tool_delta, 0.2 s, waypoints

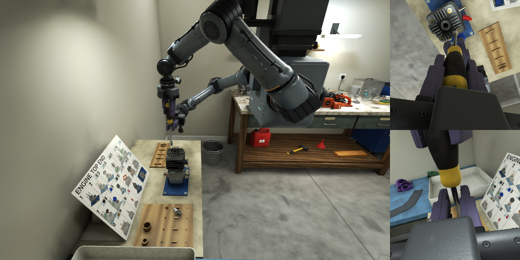R -119 433 858, -19 0 -98, -98 0 19, 17. L -121 351 856, 0 100 0, -78 0 63, 31. Base. Camera 772, 0 46 89, 100 0 0

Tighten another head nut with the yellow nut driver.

R499496503 L501495500500500450490 B500500500
